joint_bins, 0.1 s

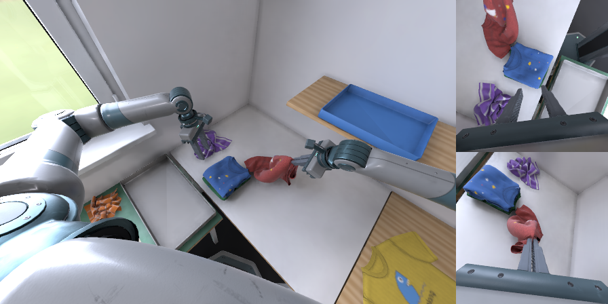R joints 67 46 -87 122 47 -62 8, 592 -126 1015, 42 32 -85, 89 -33 32, 4. L joints 57 55 -67 115 78 -84 -33, 523 265 1011, 0 -20 -98, -100 -3 1, 50. Torso joints 876. Base. Head 18 52. Camera 127 24 1593, 58 19 -79, 31 -95 0

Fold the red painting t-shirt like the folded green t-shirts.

128 130 129 130 129 130 127 1 128 128 128 128 128 128 128 100 128 128 128 128 128 128
